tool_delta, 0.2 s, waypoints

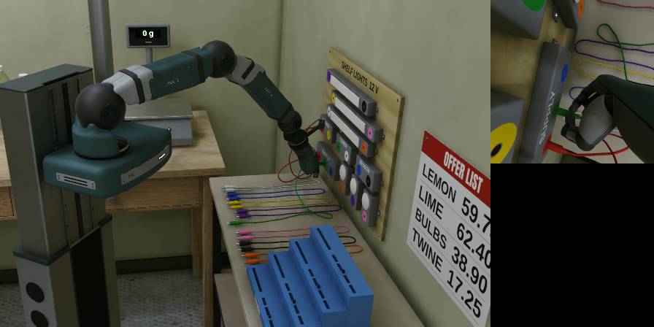R 260 765 1717, 43 46 77, 6 84 -54, 0, tips 17 35 107, 18 56 109, 7 45 62. Base. Camera 854, 1 41 91, 100 -2 0

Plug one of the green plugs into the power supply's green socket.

R507498504500501500499t504524484i506477482m500500500 B500500500
